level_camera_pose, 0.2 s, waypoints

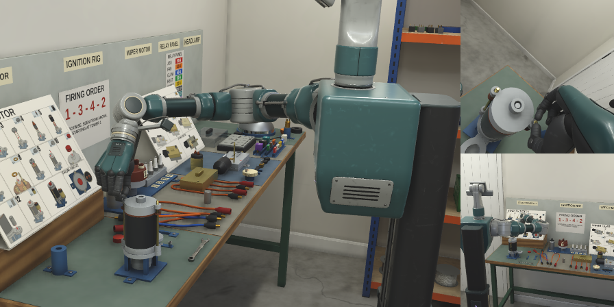R -239 480 1208, 1 100 1, -18 1 -98, 0, tips 18 34 106, 20 54 108, 6 43 67, -10 40 60, -21 41 54. Base. Camera 656, 1 28 96, 100 -4 0
R440620552501600501482501402000t500500500i500500500m500500500r500500500l500500500 B500500500

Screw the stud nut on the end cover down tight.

R440620552500600500441500419000t501511495i501489493m500500497r500501497l500500498
